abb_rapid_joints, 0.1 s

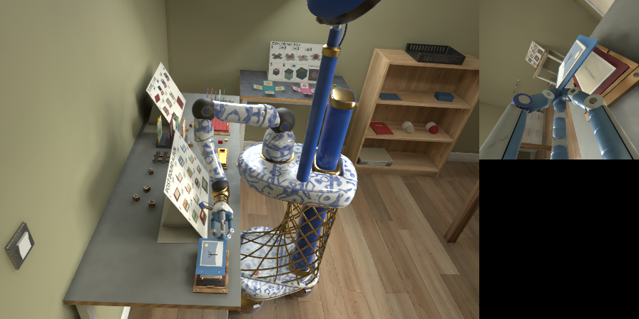R joints -20 73 23 123 111 64 -20, 208 452 81, -26 95 -16, 3 -15 -99, 0, tips 0 -7 146, 6 5 146, -5 5 147. Torso joints 592. Base. Camera 67 1292 1060, 10 -80 -59, -98 -17 7
MoveAbsJ [-19.8,72.8,23.0,123.0,111.0,63.9,-20.3], vmax, fine, tool0;
g_MoveTo 0.0;
Set_thumb [0.0,-7.5,146.4];
Set_index [5.5,4.6,145.9];
Set_middle [-4.9,4.5,146.6];
Set_torso [591.9];
Set_base [0.0,0.0,0.0];

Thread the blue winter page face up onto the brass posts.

MoveAbsJ [-20.3,73.1,23.3,122.5,111.5,63.7,-20.4], vmax, fine, tool0;
g_MoveTo 22.3;
Set_thumb [0.0,13.9,132.6];
Set_index [-18.2,-10.5,126.1];
Set_middle [19.9,-11.5,125.7];
